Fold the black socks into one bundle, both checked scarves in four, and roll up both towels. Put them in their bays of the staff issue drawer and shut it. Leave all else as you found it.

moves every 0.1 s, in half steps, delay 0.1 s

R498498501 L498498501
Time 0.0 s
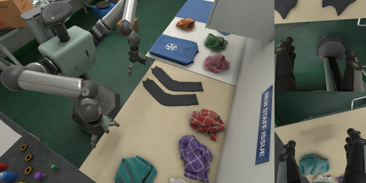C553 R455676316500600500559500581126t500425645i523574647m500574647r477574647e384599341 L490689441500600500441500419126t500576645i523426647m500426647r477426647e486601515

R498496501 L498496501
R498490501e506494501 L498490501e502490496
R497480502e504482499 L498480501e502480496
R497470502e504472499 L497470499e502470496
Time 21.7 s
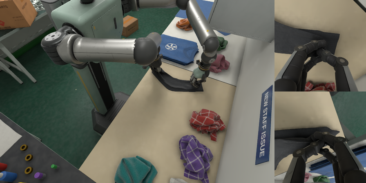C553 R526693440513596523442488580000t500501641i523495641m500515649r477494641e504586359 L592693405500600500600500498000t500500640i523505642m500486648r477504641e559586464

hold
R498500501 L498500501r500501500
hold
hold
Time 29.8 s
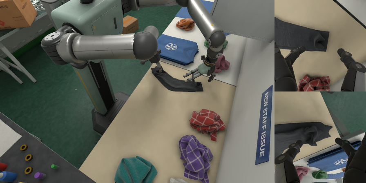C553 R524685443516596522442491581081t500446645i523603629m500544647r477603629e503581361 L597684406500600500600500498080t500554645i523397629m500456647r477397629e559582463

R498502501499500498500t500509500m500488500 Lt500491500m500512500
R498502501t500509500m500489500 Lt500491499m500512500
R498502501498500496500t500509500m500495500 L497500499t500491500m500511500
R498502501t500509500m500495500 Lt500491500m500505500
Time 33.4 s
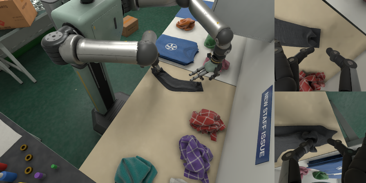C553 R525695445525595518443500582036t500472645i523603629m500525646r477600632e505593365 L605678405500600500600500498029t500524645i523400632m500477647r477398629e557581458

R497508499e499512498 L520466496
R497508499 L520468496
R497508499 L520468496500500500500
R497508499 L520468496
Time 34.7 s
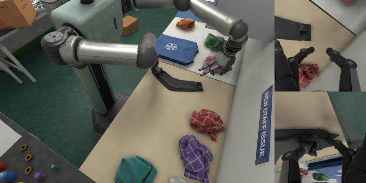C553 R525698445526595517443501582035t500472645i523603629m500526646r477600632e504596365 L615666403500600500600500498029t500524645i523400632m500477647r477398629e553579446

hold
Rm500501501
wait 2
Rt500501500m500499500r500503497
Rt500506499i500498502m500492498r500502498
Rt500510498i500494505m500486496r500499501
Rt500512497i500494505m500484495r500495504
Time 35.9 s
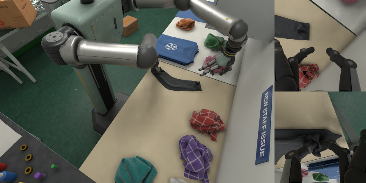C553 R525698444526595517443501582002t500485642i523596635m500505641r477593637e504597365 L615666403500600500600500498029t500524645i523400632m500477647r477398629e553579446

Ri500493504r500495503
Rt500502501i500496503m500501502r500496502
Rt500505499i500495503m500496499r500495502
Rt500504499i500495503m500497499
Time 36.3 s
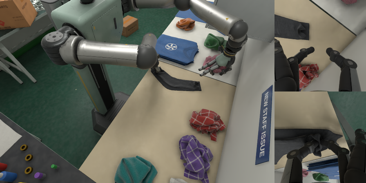C553 R525698444526595517443501582003t500487643i523588640m500507643r477586641e504597365 L615665403500600500600500498029t500524645i523400632m500477647r477398629e553579446

Rt500508498i500499500m500491497r500496502
Rt500509497i500499500m500490496r500496502
Rt500515494i500499500m500482491r500498501
Rt500518492i500496502m500478487r500498501
Rt500520491i500495502m500475485
Rt500520490i500495502m500474484r500499501
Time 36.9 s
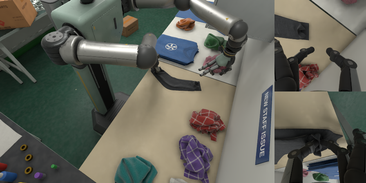C553 R525698444526595517443501582000t500488643i523584642m500506643r477580644e504597365 L615666403500600500600500498029t500524645i523400632m500477646r477398629e553579446

Ri500496502r500499501
Rt500520490m500473484
Rr500499500
hold
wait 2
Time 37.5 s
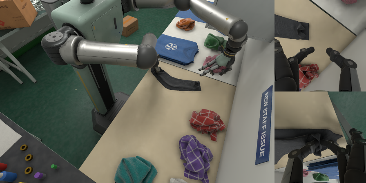C553 R525698444526595517443501582000t500488643i523578645m500506644r477578645e504597365 L615666403500600500600500498029t500524645i523400632m500477647r477398629e553579446

R498490496
R501476493
R503470489m500473483
R503466489t500521489
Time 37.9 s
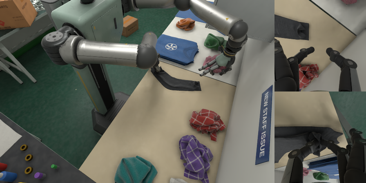C553 R526695443525595517443500582000t500489643i523578645m500506644r477578645e504595364 L615666404500600500600500498029t500524645i523400632m500477647r477398629e553579446

R504466491
R506466490
R503468489
R502470490
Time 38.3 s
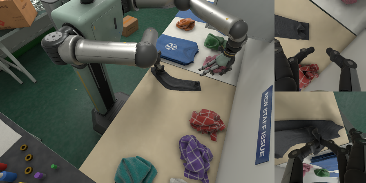C553 R527688441525595517443500582000t500489643i523578645m500506644r477578645e504591361 L615665403500600500600500498029t500524645i523400632m500477647r477398629e553579446

R502480495
hold
hold
hold
hold
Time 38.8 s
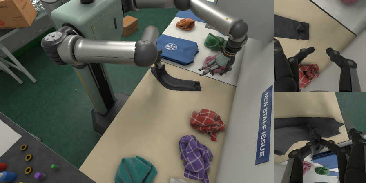C553 R528685440525595517443500582000t500489643i523578645m500506644r477578645e504588359 L615666403500600500600500498029t500524645i523400632m500477647r477398629e553579446

R508488485502496499500
R516478471502490499500
R521476466501488502500
R520480469502488504500
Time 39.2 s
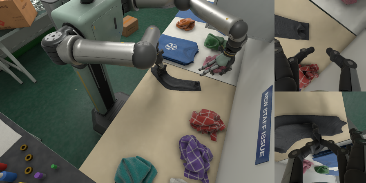C553 R530682437524595519439499579000t500489643i523578645m500506644r477578645e503587355 L615665403500600500600500498029t500524645i523400632m500477647r477398629e553579446

R522482468503488501500e489482467
R522484468503488501500e489486465
R521486471501488502500e490490473
R522490473501488502500
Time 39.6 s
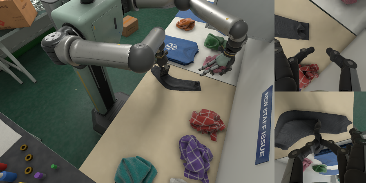C553 R536678430521595523432497573000t500489643i523578645m500506644r477578645e501583348 L615665403500600500600500498029t500524645i523400632m500477647r477398629e553579446

R522494473503488501500
R523496474503488501500
R524498474503490501500
R525502475503490501500
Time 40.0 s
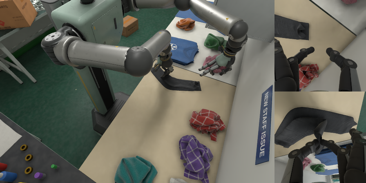C553 R541677425517595526426495567000t500489643i523578645m500506644r477578645e499582343 L615666403500600500600500498029t500524645i523400632m500477647r477398629e553579446

R524506474503490501500
R525508475503490501500
R525508475503490501500
R525510475503490501500
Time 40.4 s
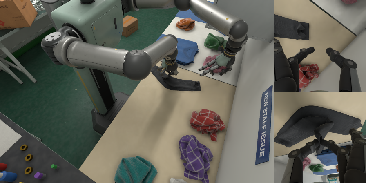C553 R547679419514594530421493561000t500489643i523578645m500506644r477578645e498583340 L615666403500600500600500498029t500524645i523400632m500477647r477398629e553579446

R526512477503490501500
R526514480503490501500
R524516481503490501500
R520516483503492501500
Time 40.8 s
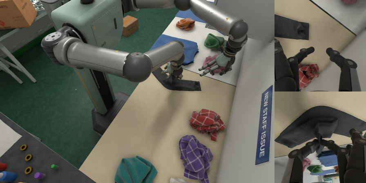C553 R554682415511594533416491554000t500489643i523578645m500506644r477578645e497586339 L615666403500600500600500498029t500524645i523400632m500477647r477398629e553579446

R520518483503492501500
R519520485501494502500
R518522486501494502500
R516526487501494502500
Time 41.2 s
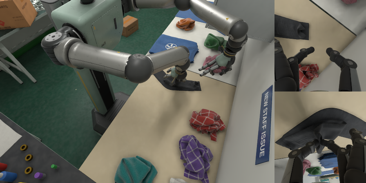C553 R559686411508593535414489549000t500489643i523578645m500506644r477578645e498588341 L615665403500600500600500498029t500524645i523400632m500477646r477398629e553578446

R516530487501496502500
R515528490501496502500
R508518494
hold
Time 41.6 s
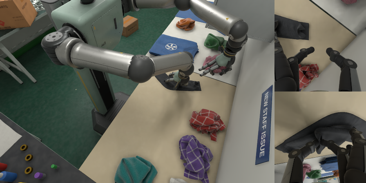C553 R563692409505593536412487546000t500489643i523578645m500507644r477578645e500593345 L615666403500600500600500498029t500524645i523400632m500477647r477398629e553578446

R496498500
hold
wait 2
Rt500517491i500502499m500476486r500502499
Rt500506497i500512494m500491495r500512494
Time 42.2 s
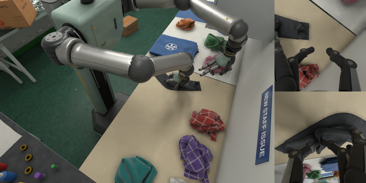C553 R563693409505593536412487546000t500489643i523578645m500507644r477578645e500593345 L615665403500600500600500498029t500524645i523400632m500477647r477398629e553578446

Rt500492501i500519488m500509502r500518490
Rt500487502i500518488m500516503r500514492
Rt500485502i500515489m500519503r500512491
Rt500490501m500512502
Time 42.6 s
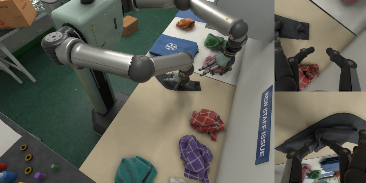C553 R563693409505593536412487546016t500482644i523596634m500516646r477594636e500593345 L615666403500600500600500498029t500524645i523400632m500477647r477398629e553578446

Rt500496500m500504500r500507494
hold
hold
hold
hold
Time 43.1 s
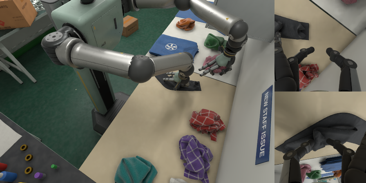C553 R563693409505593536412487546030t500476645i523603629m500523646r477602630e500593345 L615666403500600500600500498029t500524645i523400632m500477647r477398629e553578446

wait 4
R497496499
R497492499t500498500m500502500
R497486499
R496478500
R494466501e501474497
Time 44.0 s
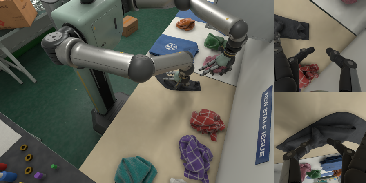C553 R563691409505593536412487546032t500474645i523603629m500524646r477602630e500592345 L615666403500600500600500498029t500524645i523400632m500477647r477398629e553578446

R493458504
R492452502
R494462501
R497480499
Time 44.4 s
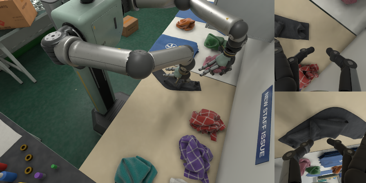C553 R562682410505593536412488546033t500474645i523603629m500525646r477602630e499586343 L615666403500600500600500498029t500524645i523400632m500477647r477398629e553578446

hold
hold
R469496523499508498500t500502500m500499500
R440492545498518496500t500505500m500495500
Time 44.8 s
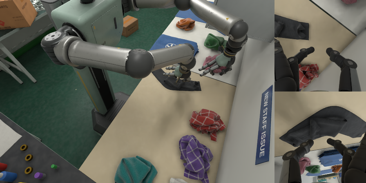C553 R561681410506593536412488547033t500474645i523603629m500525646r477602630e499585343 L615666403500600500600500498029t500524645i523400632m500477647r477398629e553578446

R430490552498522496500
R436492550498522496500t500505500m500495500
R438496550498522496500t500504500m500495500
R440496550498522496500t500506498i500499501m500492497r500499501
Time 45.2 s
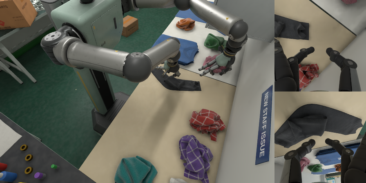C553 R547680421513594532421490561023t500479645i523603629m500520646r477602630e498585339 L614665403500600500600500498029t500524645i523400632m500477647r477398629e553578447

R446496547498522496500t500501500i500500499m500499500r500501499e508500520
R447498546498520496500t500503499i500499500m500497499r500500499
R448504548498516496500t500507498i500497502m500490497r500498502
R450510551499512498500t500500501i500502498m500500501r500501500
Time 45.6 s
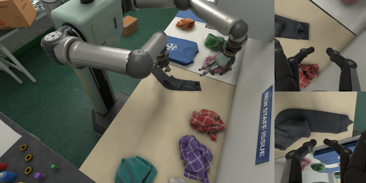C553 R535680431521594528431494572016t500482644i523599632m500515645r477602630e499586343 L615665403500600500600500498029t500524645i523400632m500477646r477398629e553578446

R451520553499510498500t500504499i500503498m500495499r500498502
R453528552499508498500t500497501m500506502r500501499
R457532547499508498500t500497501i500504496
R462534543499508498500i500503497
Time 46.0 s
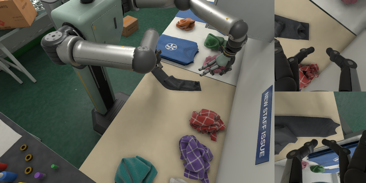C553 R526685442524594525437495577011t500484644i523600632m500513645r477600632e503590353 L615666403500600500600500498029t500524645i523400632m500477647r477398629e553578446

R469534532497508499500m500503501r500503497
R475532522497508499500e505520536
R486524512e503512519
R491522505r500503497e501512506
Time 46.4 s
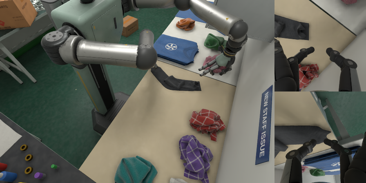C553 R520692449526594522441497581017t500482645i523602629m500517646r477601631e504596363 L615666403500600500600500498029t500524645i523400632m500477647r477398629e553578446

R494520501
R495518498
R496516500
R496514500
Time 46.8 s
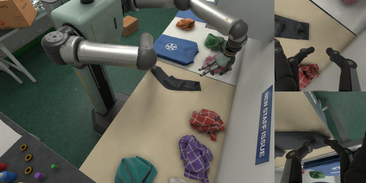C553 R519697449526594522441497581017t500481645i523602629m500517646r477600631e504598365 L615666403500600500600500498029t500524645i523400632m500477647r477398629e553579446

R497508499
R497506499
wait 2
Rt500500501m500499500r500502498
Rt500502500m500496499
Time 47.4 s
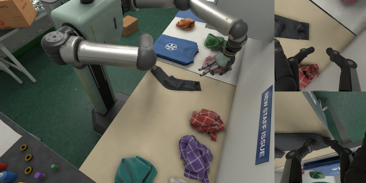C553 R519698449527594522441498581017t500482644i523602629m500517646r477600631e504599365 L615666403500600500600500498029t500524645i523400632m500477647r477398629e553579446

Rt500507498i500496504m500488496r500499500
Rt500511496i500494505m500482493r500497503
Rt500514494i500494505m500481491r500495504
Rt500512495i500494505m500485493r500495504
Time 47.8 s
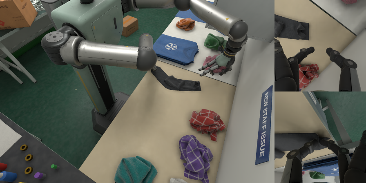C553 R519698449527594522441498581000t500487643i523598633m500505642r477597635e504600365 L615666403500600500600500498029t500524645i523400632m500477647r477398629e553579446

Rt500512496i500494505r500495504
Rt500513495i500493505m500484492r500495503
Rt500516493m500480489
Rt500519491m500476486r500497502
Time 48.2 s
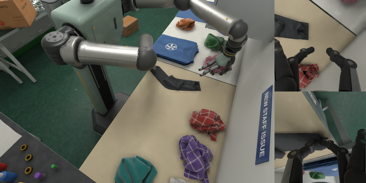C553 R519698449526594522441497581000t500488643i523591639m500505643r477590639e504600365 L615665403500600500600500498029t500524645i523400632m500477646r477398629e553579446

Ri500495503r500494503
Rt500520491i500495503m500475485
Ri500495503
Rt500520490i500496502r500495502
Rr500495502
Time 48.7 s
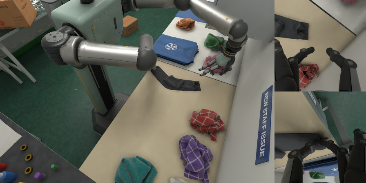C553 R519698449526594522441498581000t500488643i523585642m500505643r477584642e504600365 L615666403500600500600500498029t500524645i523400632m500477647r477398629e553579446

Ri500497501m500474484r500495502
Ri500497501
Ri500497501
Ri500496501
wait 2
